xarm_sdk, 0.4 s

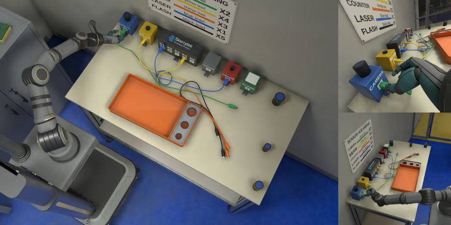R 680 83 71, 84 7 -53, 3 -100 -9, 15, tips 12 20 105, 13 59 105, 5 37 62. Base. Camera -25 -666 1619, 28 20 -94, 50 -87 -3
arm.set_servo_cartesian([680.3, 83.4, 71.4, -170.9, -57.3, -6.0])
arm.set_gripper_position(158)
arm.move_thumb(12.5, 20.1, 104.6)
arm.move_index(12.7, 58.7, 105.2)
arm.move_middle(5.3, 36.7, 62.3)
base.move(0.0, 0.0, 0.0)

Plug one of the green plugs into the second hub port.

arm.set_servo_cartesian([679.9, 90.7, 66.5, -179.8, -55.9, -0.1])
arm.set_gripper_position(160)
arm.move_thumb(11.7, 20.4, 104.4)
arm.move_index(12.6, 58.5, 105.2)
arm.move_middle(5.2, 36.8, 62.5)
